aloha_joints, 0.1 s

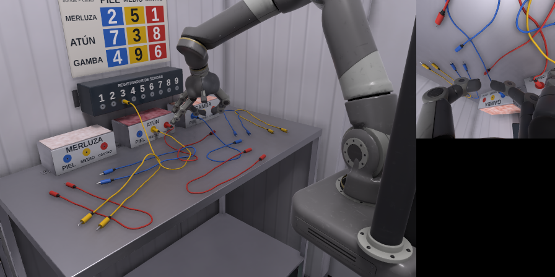R joints 14 24 38 99 -65 75 -33, 636 52 111, 23 -34 -91, 61 78 -14, 17, tips 0 -21 158, 30 125 157, 0 19 160, -30 125 157. Torso joints 681. Base. Camera -266 682 475, 76 -52 -39, -58 -82 -2
[0.253, 0.417, 0.672, 1.726, -1.134, 1.307, -0.575, 0.11, 0.000, -0.021, 0.158, 0.030, 0.125, 0.157, 0.000, 0.019, 0.160, -0.030, 0.125, 0.157, 0.681, 0.000, 0.000, 0.000]

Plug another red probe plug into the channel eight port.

[0.160, 0.474, 0.608, 1.609, -1.190, 1.584, -0.533, 0.11, 0.000, -0.022, 0.158, 0.030, 0.125, 0.157, 0.000, 0.019, 0.160, -0.030, 0.124, 0.157, 0.681, 0.000, 0.000, 0.000]
